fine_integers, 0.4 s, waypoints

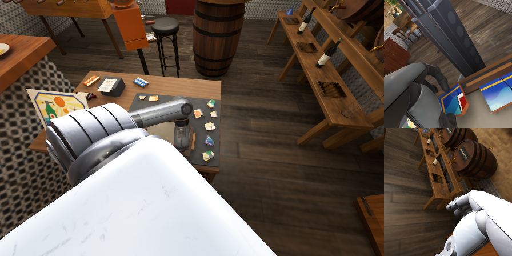R 560 -232 1345, 0 0 -100, 100 0 0, 96, tips 17 -13 122, 29 106 123, 6 107 125, -18 107 121. L 255 305 873, 0 0 -100, 63 78 -1, 25, tips 17 -18 108, 26 -74 109, 6 -45 64, -13 -42 57. Base. Head 47 57. Camera 98 51 1512, 37 40 -84, 73 -68 0
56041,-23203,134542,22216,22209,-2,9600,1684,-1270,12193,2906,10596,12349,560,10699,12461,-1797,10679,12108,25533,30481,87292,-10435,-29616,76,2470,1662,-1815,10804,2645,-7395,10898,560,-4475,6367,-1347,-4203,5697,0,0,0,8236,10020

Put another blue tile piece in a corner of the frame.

56024,-23194,134581,22217,22215,-1,9600,1682,-1267,12195,2905,10593,12350,560,10697,12462,-1797,10676,12109,26615,29362,86820,-12543,-28727,146,938,1797,-2507,10660,2648,-6729,10691,560,-4432,6393,-1337,-4208,5689,28,3,5,8226,10018
